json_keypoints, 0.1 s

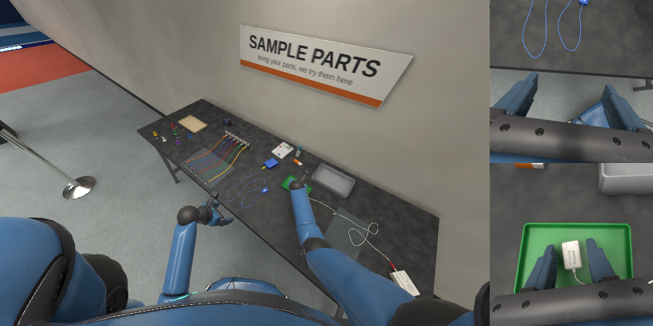R 689 -251 823, 59 -25 -77, -39 -92 0, 44. L 420 143 934, 47 -39 -79, -65 -76 0, 93. Base. Camera 107 9 1667, 65 7 -76, 11 -99 0
{"right": {"points": [618.3, -220.7, 915.5, 701.5, -221.5, 823.4, 676.7, -280.2, 823.5]}, "left": {"points": [364.3, 190.4, 1029.4, 383.6, 99.9, 934.3, 456.7, 186.5, 934.3]}, "base": [0.0, 0.0, 0.000]}

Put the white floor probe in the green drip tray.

{"right": {"points": [618.6, -220.2, 916.4, 702.2, -219.9, 824.1, 676.4, -280.8, 824.3]}, "left": {"points": [364.3, 190.4, 1029.5, 383.6, 99.8, 934.4, 456.7, 186.4, 934.4]}, "base": [0.1, 0.1, 0.000]}
